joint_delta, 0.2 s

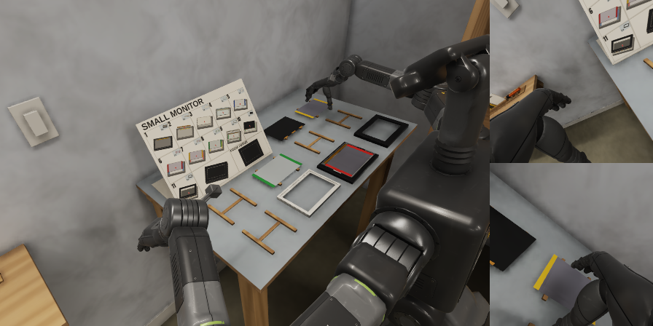R joints 89 62 -74 66 82 -56 3, 632 -488 58, 6 1 -100, 100 2 6, 96, tips 15 -14 122, 21 103 125, 4 108 125, -13 108 121, -27 102 103. L joints 10 95 7 119 -106 68 -136, 439 418 103, 0 0 -100, -99 -17 0, 96, tips 15 12 123, 21 -106 124, 4 -106 125, -13 -107 122, -28 -104 102. Torso joints 217. Base. Camera -23 585 706, 58 -53 -62, -71 -70 -7

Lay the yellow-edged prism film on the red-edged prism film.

R492436516358529522406499t500500500i500504498m500500500r500500500l499503498 L501499500500500501500500t500500500i500500500m500500500r500500500 B500500500
